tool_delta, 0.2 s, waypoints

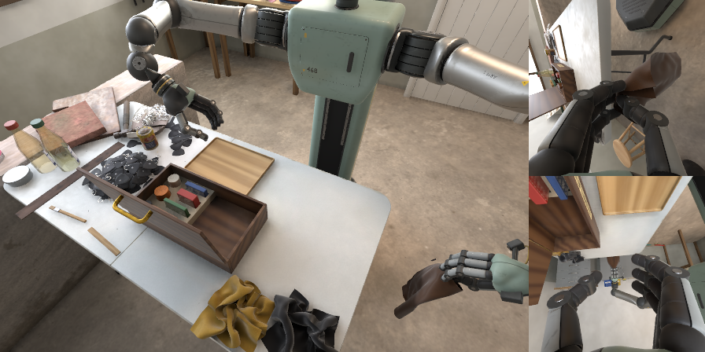R -179 497 638, 67 67 -32, 46 -4 89, 44, tips 0 -31 145, 23 30 147, 0 30 146, -23 30 147. L 408 663 280, -64 64 43, 52 77 -37, 0, tips 0 8 145, 23 3 144, 0 -8 149, -23 2 144. Base. Camera 729, -3 74 67, 100 4 0

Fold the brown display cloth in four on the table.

R500500500500500500501t500499500i500500500m500500500r500500500 L500500500t500489495i500500500m500513495r500500500 B500500500
